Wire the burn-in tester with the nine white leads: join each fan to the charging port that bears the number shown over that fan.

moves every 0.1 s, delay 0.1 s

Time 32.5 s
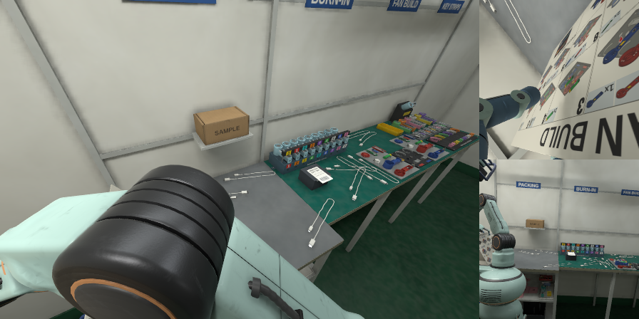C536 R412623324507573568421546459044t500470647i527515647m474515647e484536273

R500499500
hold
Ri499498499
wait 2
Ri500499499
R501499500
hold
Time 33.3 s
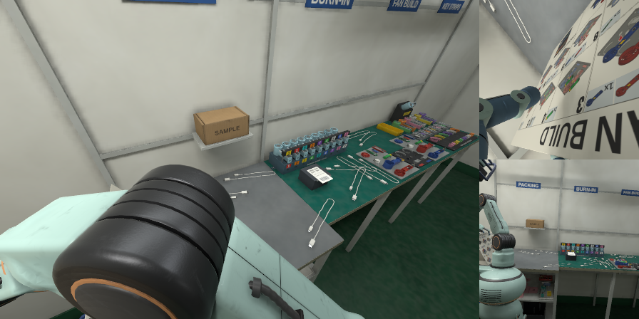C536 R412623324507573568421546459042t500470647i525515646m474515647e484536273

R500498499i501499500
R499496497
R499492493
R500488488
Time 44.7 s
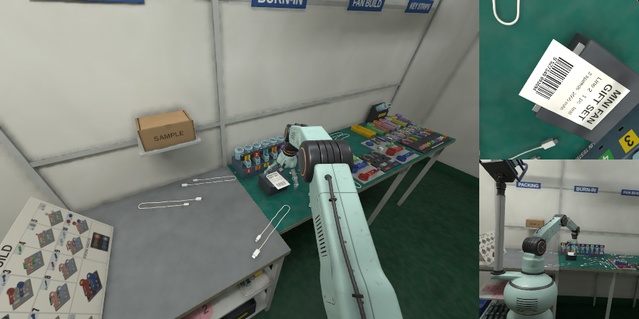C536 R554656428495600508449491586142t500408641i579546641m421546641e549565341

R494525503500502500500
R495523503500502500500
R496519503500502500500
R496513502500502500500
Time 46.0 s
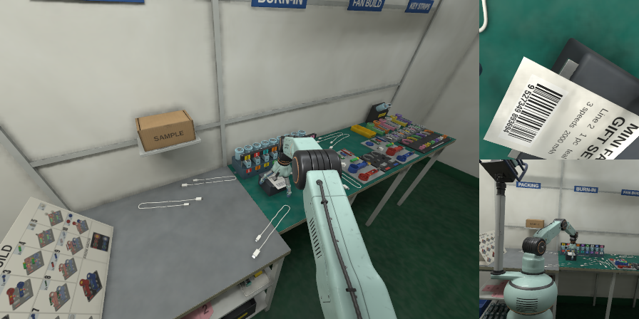C536 R551670430496600507454491588142t500417645i575543644m428542645e547574344

Ri502501499m512493501
Rt500502500m512493500
Rt500504500m499500500
Rt500510500m497502501
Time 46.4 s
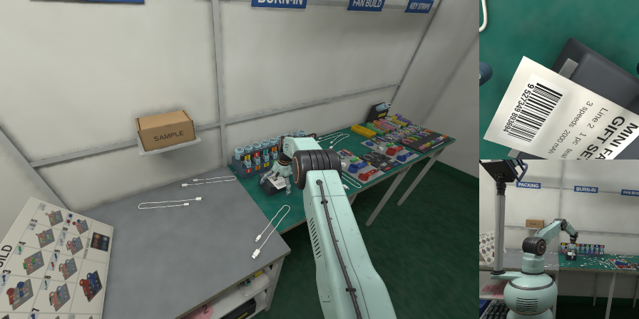C536 R551670430496600508454491588142t500423647i576543644m437536646e547574344

Rt500510500
Rt500509500
Rt500505500
Rt500504500
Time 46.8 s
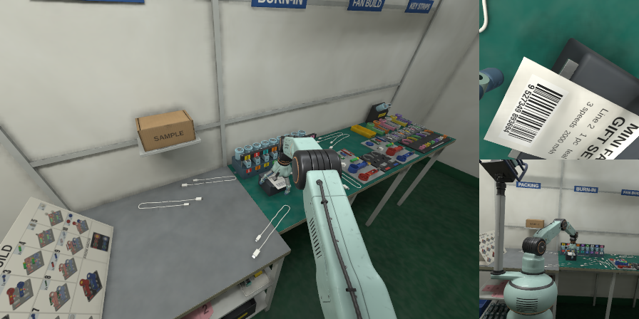C536 R551670430496600507454491588138t500434647i576544643m434538647e547574344

Rt500503500
hold
Rt500502500
Rt500502500
Rt500497500i499500500
Rt500499501i488493505m512493503
Rt500512502i471484509m529483504
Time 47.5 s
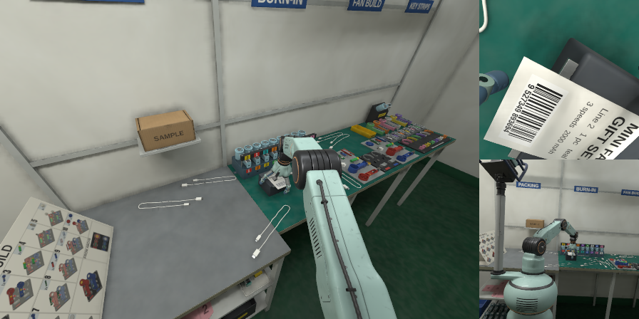C536 R551670430496600507454491588135t500437647i576543643m434538647e547574344

Rt500528500i455474507m546474499
Rt500529498i452474504m548474497
Ri454477503m548476496
Rt500507499
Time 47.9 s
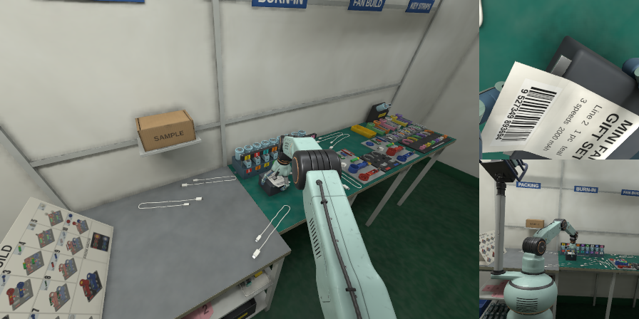C536 R551669430495600508453491588104t500464647i568533647m437529648e547575344

Rt500500501i455481502
Rt500499501
Rt500497501i459483504m544482498
Rt500474500i483495499m511499498
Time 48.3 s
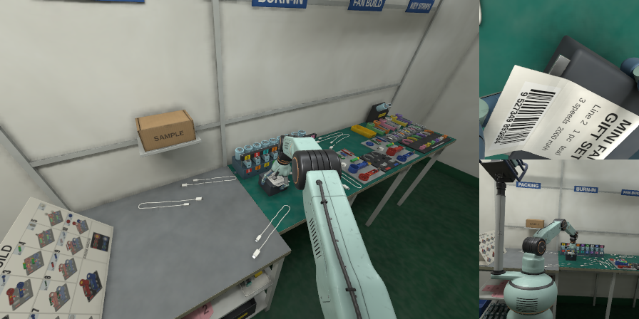C536 R550669430495600508453490588102t500466647i568532647m437528648e547575344

Ri480494498m513499497
Rt500479499i478493498m515498497
Ri475492499m518497498
Ri472491500m521496499
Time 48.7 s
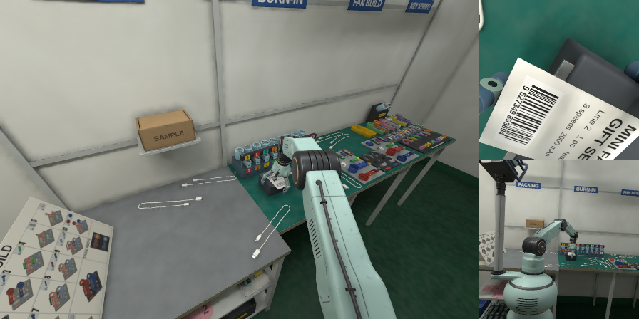C536 R550670430495600507454491588121t500441647i567535643m436533644e547575344

Ri470489501m524495500
Ri467488501m526495501
Ri465487501m528494501
Ri462486501m531493501
Ri459485500m533493501
Ri457484500m535492501
Ri454483500m538492501
Ri452482499m540491501
Ri449481498m542490500
Ri447480497m544490499
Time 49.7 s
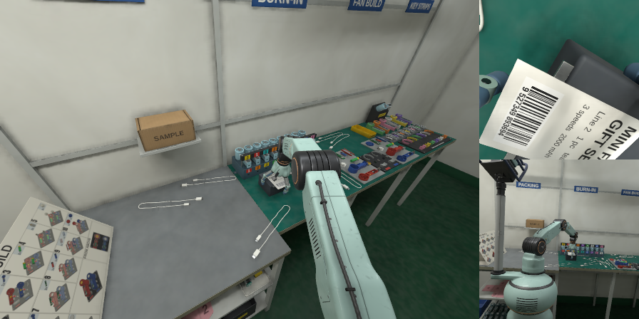C536 R550670430495600507454492588122t500440647i565535643m436533644e547575344

Rm547489498
Ri447481497m549489498
Ri446482496m551488497
Rm552488496
Ri445483496m554488495
hold
Ri445484496m554489494
Ri444484496m554489494
Rm555490494
Ri444485496
Ri443485496m555491494
Ri443486496
Rm556491494
Rm556492494
Ri442486495m556492493
Ri442487495
Rm556492493
hold
Ri441487495m557493493
Ri441488495
hold
R502498499m557493493
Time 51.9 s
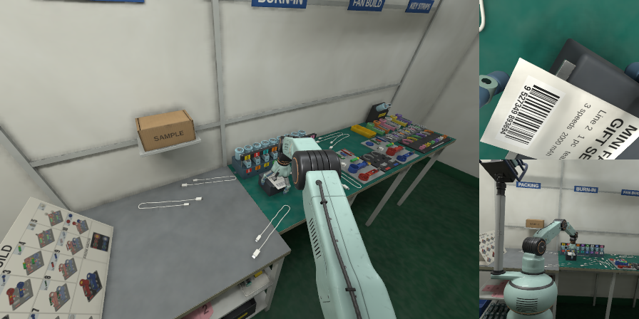C536 R551670430496600507454492588122t500440647i566537644m437534645e547575344

R502494499i441488495m557493493
R502489499m558494493
R502481500501500500500
R502472500
R500462501i441490494m559493492
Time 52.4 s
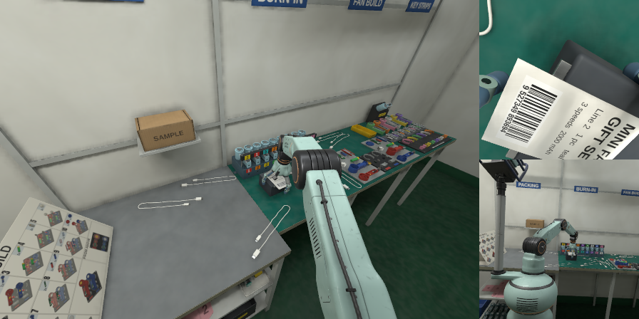C536 R551668428497600505454494588122t500440647i565535645m436535645e547574343

R499458500m559493492
R498460499i441491493
R496465496i441492493m559494492
R490472492m560494492
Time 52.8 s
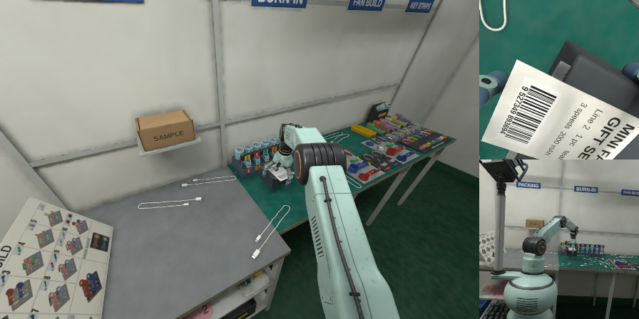C536 R551654429497600506454494588122t500439647i565535645m436536645e547568341

R484478488
R478485483i440493493
R473490478
R467493474
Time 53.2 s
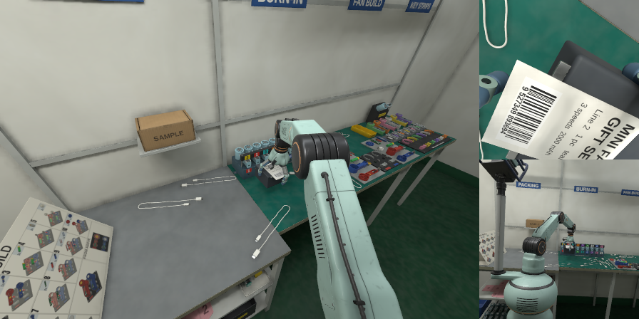C536 R543649423497600506454493588122t500439647i565535645m436536645e543559337

R463492472i440493493
R459492469i440494493m560495492
R457492466i439494493
R455492464
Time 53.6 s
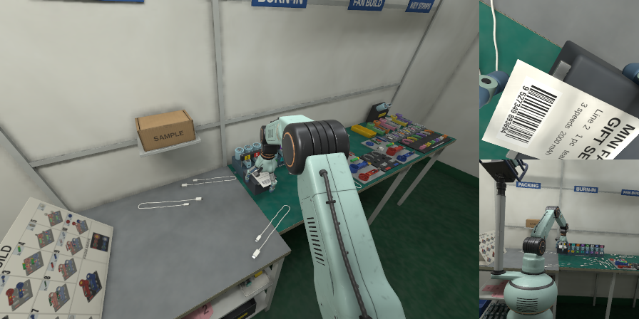C536 R526649411497600506454494588122t500439647i565536645m436536645e535549330

R455492465
R455492465i439494492
R455493465m561495491
R455493465
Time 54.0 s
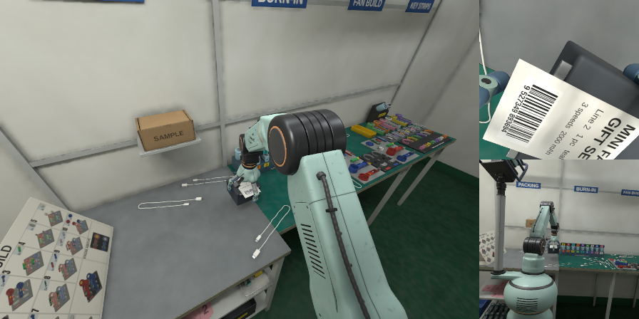C536 R506649396497600506454494588123t500440647i565537645m436536645e527540321

R455493465
R456492466m561496491
R456492466i439494492
R456493466
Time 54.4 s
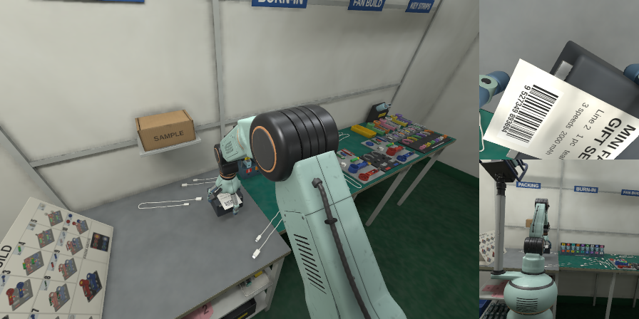C536 R486649381497600506454494588123t500439647i565537645m436536645e519536313

R455493465
R455492465
R456493465
R456493466m562497491
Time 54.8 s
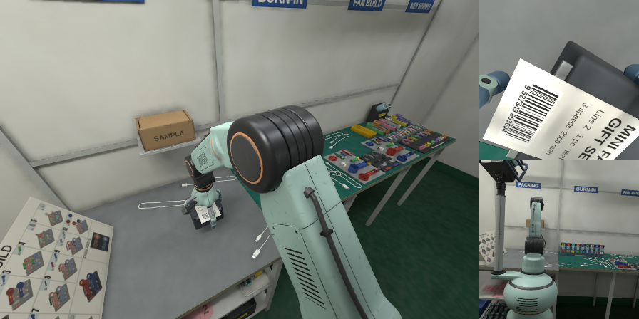C536 R466649366497600506454494588123t500439647i565537645m436536645e511534307

R456493466
R456493466
R457493466
R460492469
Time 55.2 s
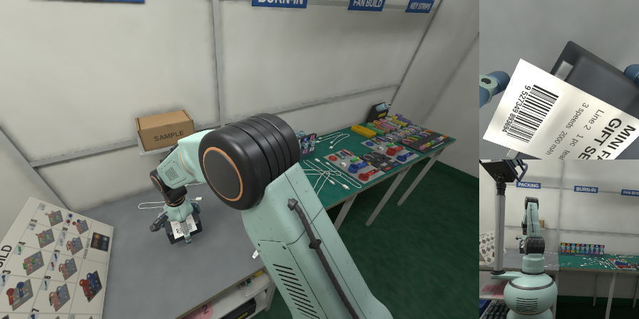C536 R447649352498600505454494588123t500439647i564537645m436536645e503535301

R464492472
R469493476
R473494479
R479499483
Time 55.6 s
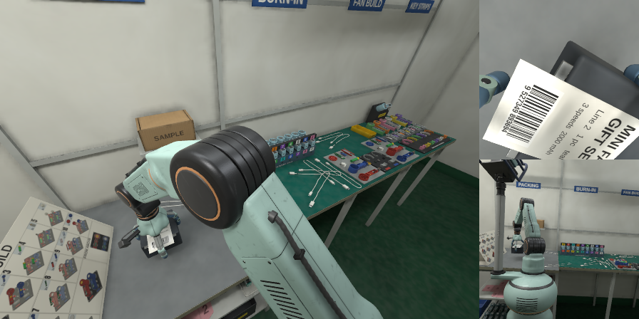C536 R431649340497600505454494588123t500439647i565537645m436536645e495538297

R485505488
R491513492
R496519496
R499523499
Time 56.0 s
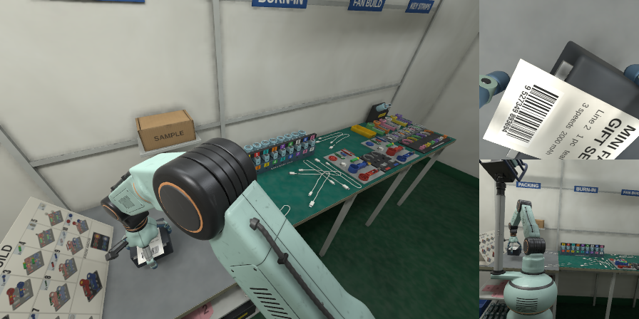C536 R425656335497600505454494588123t500439647i565537645m436536645e490542296

R500523500
R501520500
R501515499
R501507499
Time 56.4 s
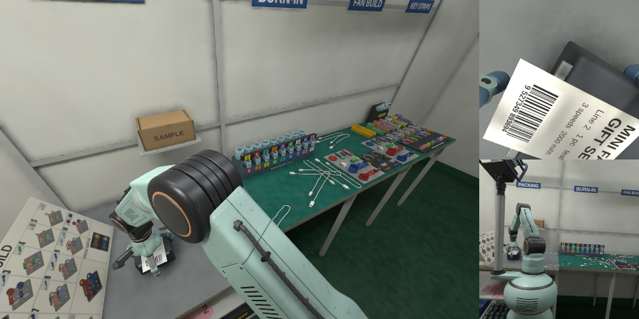C536 R425668335497600505454494588123t500439647i564537645m436536645e485548299

R501502499i439493492
R500502499
hold
Rm563497491
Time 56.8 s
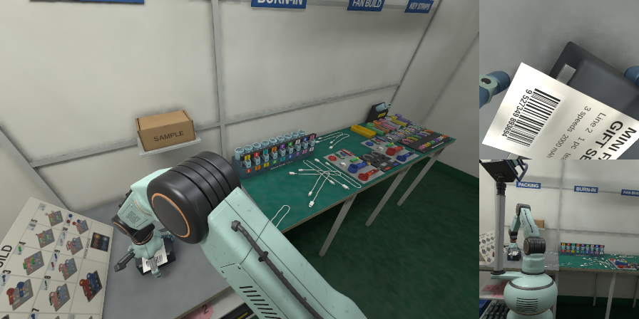C536 R424670336495600506454492588124t500439647i564539645m435536645e484549299

Ri440491493
hold
Rt500484500i455502504m550509502
Rt500469494i468509505m536516503
Ri472510505m534517503
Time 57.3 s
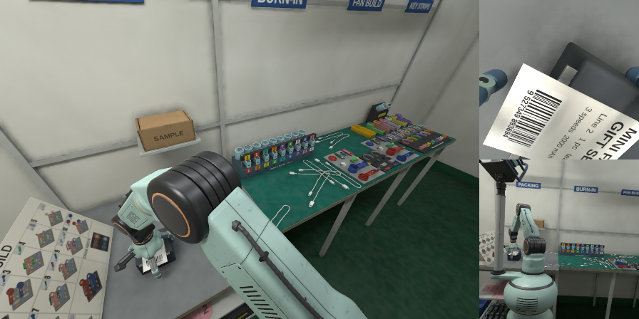C536 R424670336495600507454492589132t500431647i564542646m434539645e484549299

Rt500483494i473509503m531514502
Ri476505503m530510502
Ri479503503m528508503
Ri481503503m526507503
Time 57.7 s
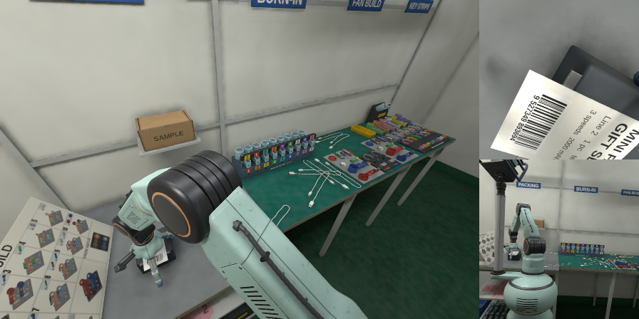C536 R425670335495600507455491589142t500408641i565549646m432550644e484549299

Ri484503502m524506503
Ri487503502m523504503
Ri489503501m521503503
Ri492503501m519502503
Ri494502501m517502503
Ri497502500m515501503
Ri499502500m513501503
Ri501502499m511500503
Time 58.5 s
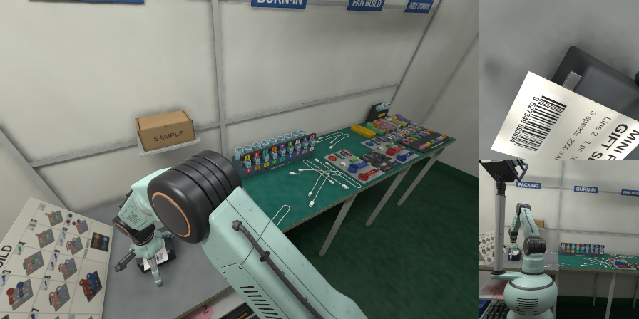C536 R425670336495600507455491589142t500408641i567549645m431551643e484549299

Ri503501499m509500503
Ri504501498m507500502
Ri505500498m505499502
Ri508498498m504499502
Ri508496498m502499501
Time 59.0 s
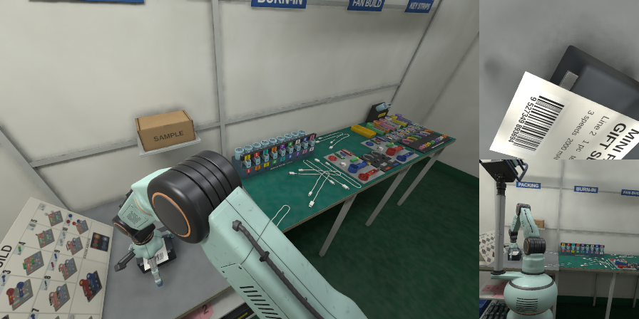C536 R424670336495600507455491589142t500408641i572550643m430551643e484549299

Rm501498501
Rm501498501
Rm500498501
Rm499498500
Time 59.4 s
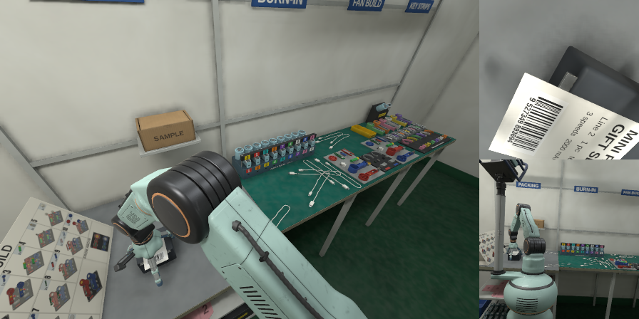C536 R424670336495600507454491589142t500408641i579546641m427549643e484549299

Rm501500500
Rm500499500
R501501499m499499500
R501500499m498499500
Rm498499500
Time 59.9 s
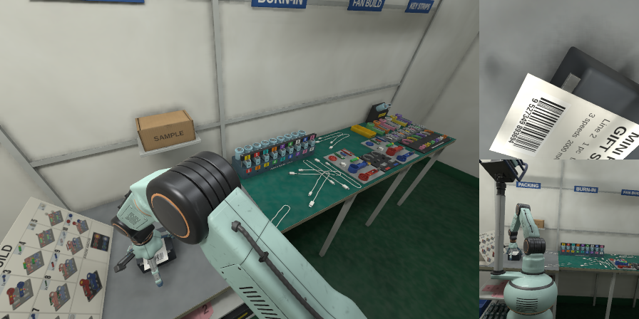C536 R424670336496600507454491588142t500408641i579546641m425548642e484549299

Rm497498499
R500500500m497498499
hold
R500498500
R500495500
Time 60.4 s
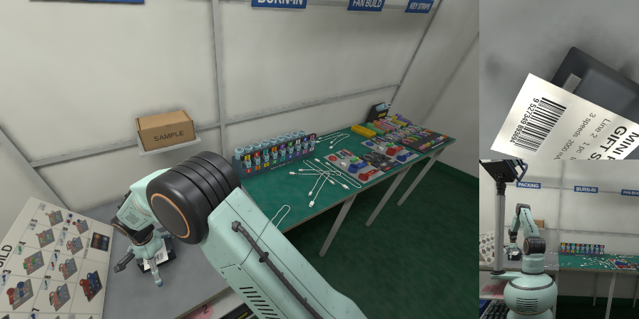C536 R425670336496600507454492588142t500408641i579546641m421546641e484549299

R501490499
R501486499
R501481498
R501477498
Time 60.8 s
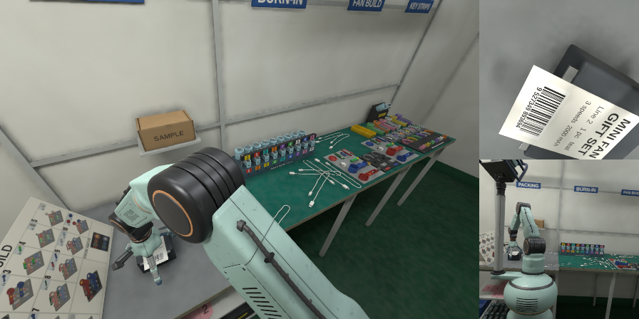C536 R425665335496600507454492588142t500408641i579546641m421546641e485547298

R502476498
R502477498
R501480498
R500484499
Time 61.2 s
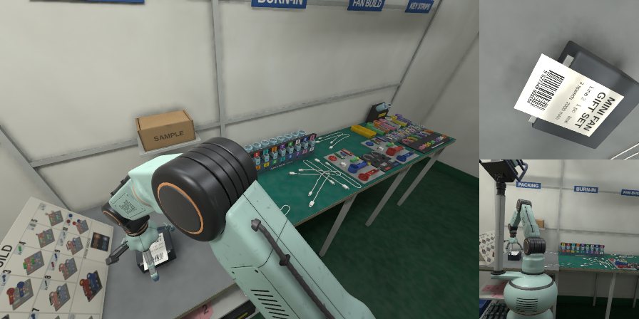C536 R425655334496600507454491588142t500408641i579546641m421546641e489541295

R500489500
hold
hold
hold
Rt500501500i500499500
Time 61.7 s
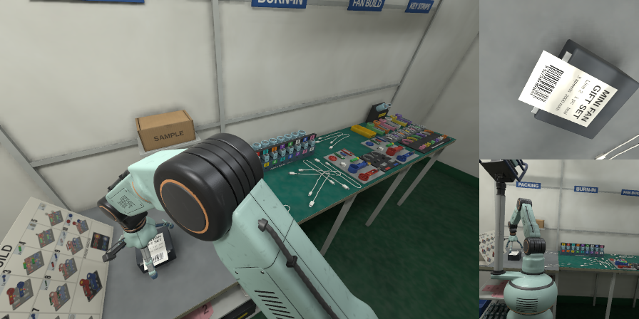C536 R425651334496600507454492588142t500408641i579546641m421546641e491539294

Rt500503502i498498502m502498502
Rt500507504i495496504m505497504
Rt500508505i493496505m507496505
Rt500507504i493496504m507496504
hold
Ri498499501
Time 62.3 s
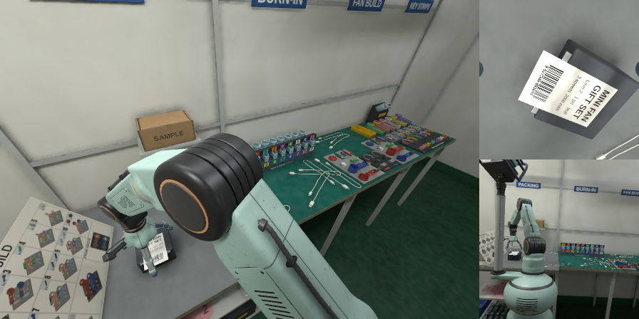C536 R425651334496600507454492588142t500416645i573542645m427542645e491539294

hold
hold
R501492501501499500500t500512500i489494500m511493500
R503483503501497499500
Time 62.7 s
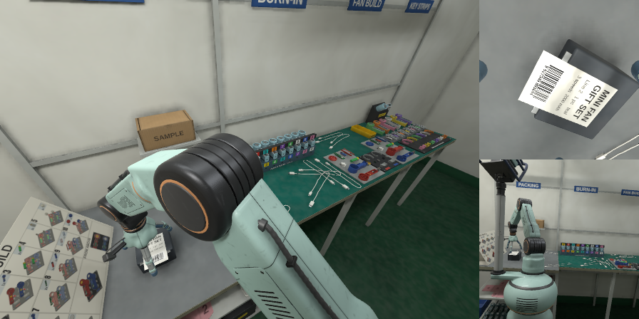C536 R425651334496600507454492588142t500418646i571541646m429541646e491539294

R508479510502492497500t500511500i490494500m510494500
R514482520503485495500t500507500i491494500m510495500
R521491531504477492500t500506500i490494500m511494500
R526500539505470489500t500505500i490494500m510494500
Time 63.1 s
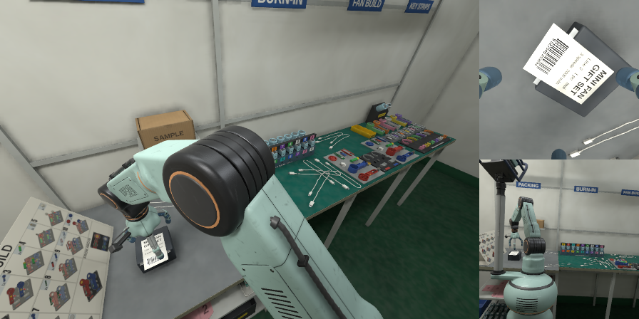C536 R430643341499599511439491579116t500433647i557533647m444533647e494536294

R531507543505466487500t500506500i490495500m510494500
R534510544504466485500t500507500i490494500m510494500
R536512544503466484500t500508500i490494500m510494500
R537512543502465484500t500509500i490494498m510494497
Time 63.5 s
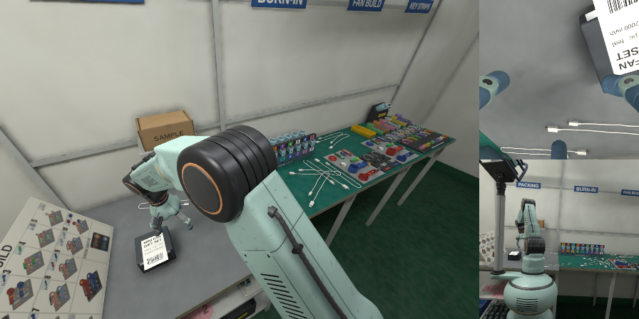C536 R444646359512597519408503539092t500440647i545526647m456525647e496539300

R538511542500465483500t500509500i490494493m510494492
R539510540498466481500t500509500i490494490m510494489
R540509539497467480500t500508500i489494488m510494489
R541508537496468481500t500511494i490494492m510495493
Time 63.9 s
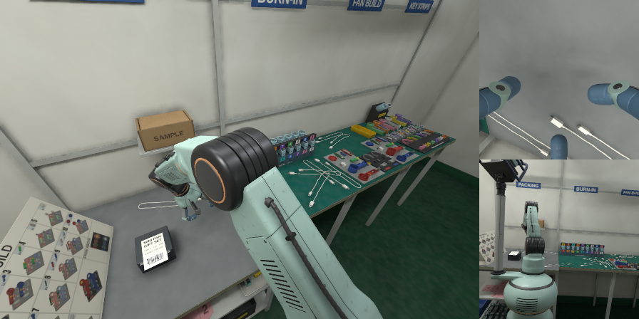C536 R462650377524593527405528487065t500451647i532518639m469518638e498543308

R538507532495471482500t500512490i495497495m503498496
R532506526495476484500t500512488m502499499
R524504519496482488500t500512491i497499500m502499500
R518502513497487491500t500509495
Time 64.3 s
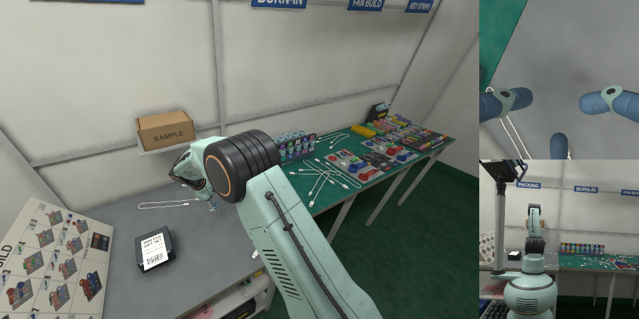C536 R477653391535588532427547450045t500466636i525514632m475514633e500547314

R509501506t500504501i495498498m505497498
Rt500507498i485491490m516491490
R500500500t500498499i500499500m501500500
Rt500501498i503502502m497502502
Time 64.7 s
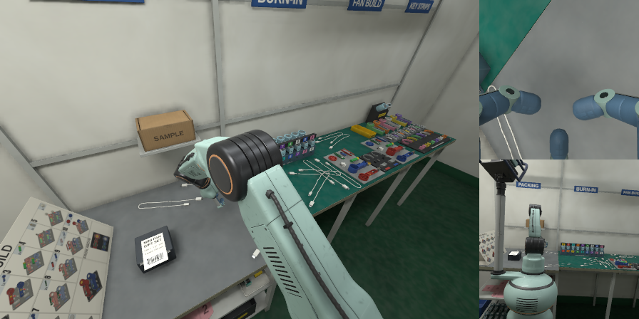C536 R481653393537587533434549443025t500475633i516509628m484509628e501548316

hold
B503505500
Ri502501501 B508512499
B513520499
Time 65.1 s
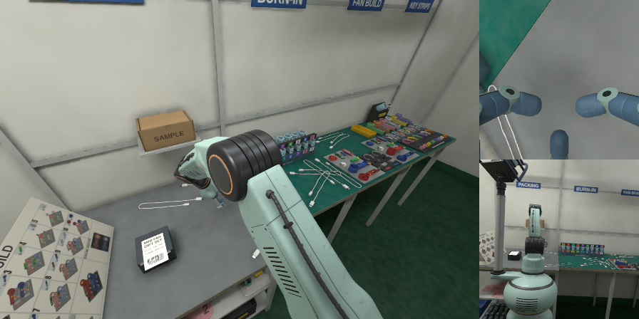C536 R480653393537587533434549443035t500474632i522513632m478513632e501548316

R497501501500499499500 B516526499
B518530498
R500500499500500500500 B518530498
B517527498
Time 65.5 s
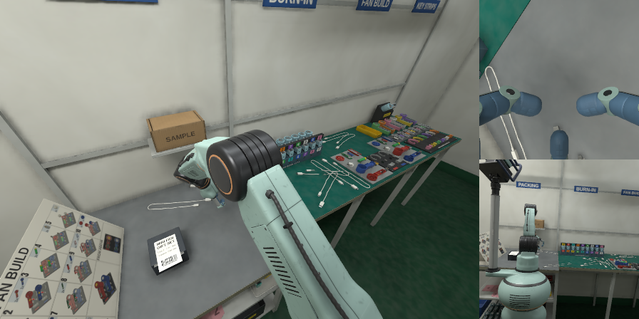C536 R481653393537587533435550443036t500474632i523513633m478513632e503548316

B514521499
R501500501 B509514499
B504506500
B505505500
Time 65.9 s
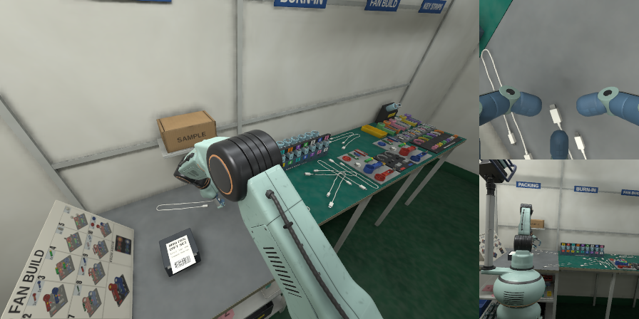C536 R481654393537587533435550443036t500474632i523513633m478513632e502548316

B512511499
B518517498
B518517499
B511510499
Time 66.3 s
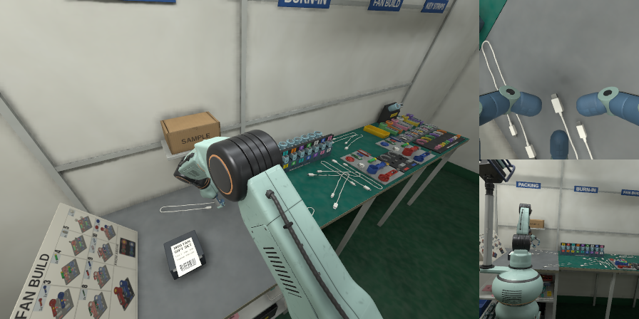C536 R481653393537587533435550443036t500474632i523513633m478513632e503548315

hold
hold
hold
hold
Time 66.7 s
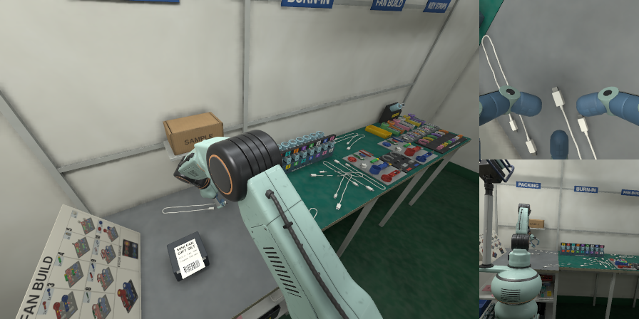C536 R481653393537587533435550443036t500474632i523513633m478513632e500548316

hold
hold
R496504506
R490509514
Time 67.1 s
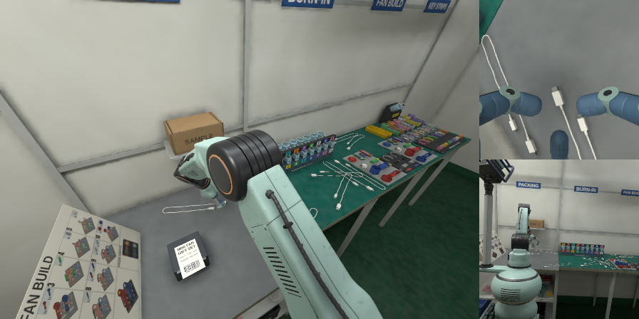C536 R481654393537587533435550443036t500474632i523513633m478513632e501548316

R485514520
R484517522
R491518518
R499516512
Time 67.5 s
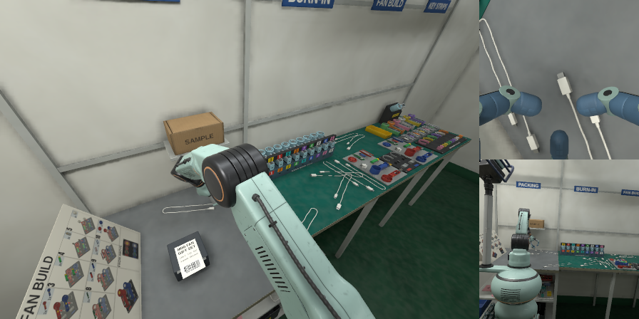C536 R475660402537587533435550443036t500474632i523513633m478513632e497558321

R502509505
R501503501
hold
hold
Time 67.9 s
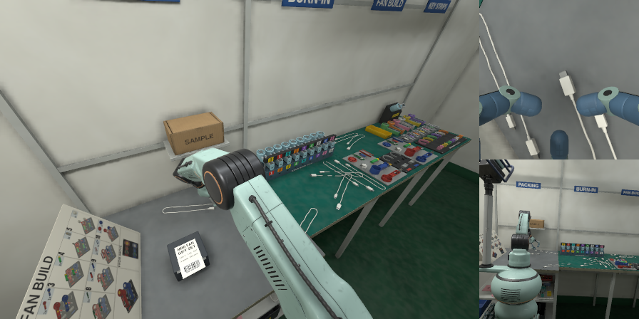C536 R475663404537587533435550443036t500474632i523513633m478513632e496563323

R501504502
R503510504500501499500
R505515507
R507519509500501500500
R509523510
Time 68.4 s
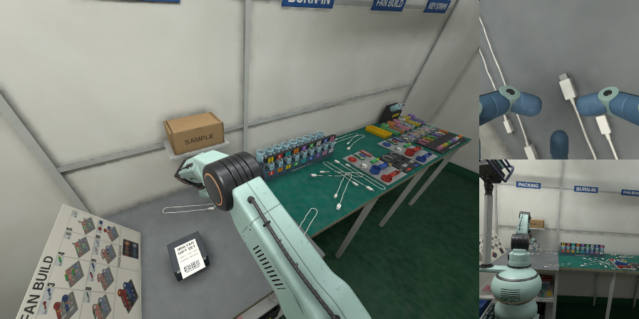C536 R477667405538586533435550443036t500474632i523513633m478513632e496566325

R509526510500501500500
R507523508
R504520505
R502514503
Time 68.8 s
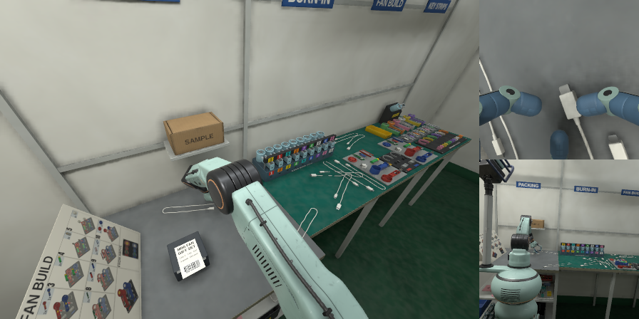C536 R480677409539587532434550444036t500474632i523513633m478513632e496574329

R501509501
R500504500
R500503500
Rm499501501
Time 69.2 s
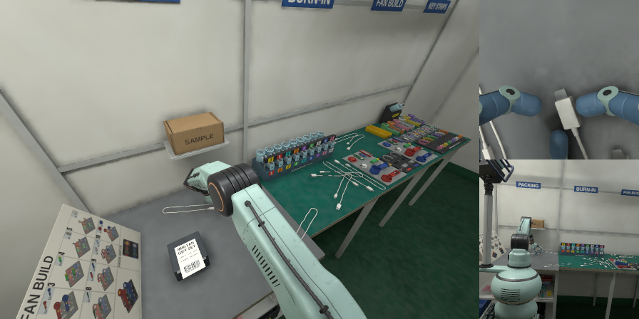C536 R480681410538587532434550444035t500474632i523512632m478512632e496577330

hold
Ri500502501m499502501
hold
Rt500505500i496499501m504499501
hold
Rt500505500
Rt500503500i496499500m504498500
Rt500503500i496499500m504498500
